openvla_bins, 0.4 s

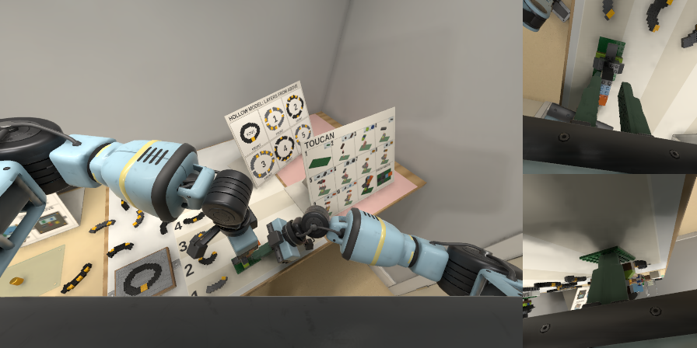R -11 243 555, -74 58 35, 26 72 -64, 0. L -54 177 462, 0 66 75, -52 -64 57, 22. Base. Head 0 48. Camera 594, 0 -67 -74

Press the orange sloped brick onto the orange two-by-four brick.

128 128 128 128 128 128 1 128 141 141 127 129 129 51 128 128 128 128 128
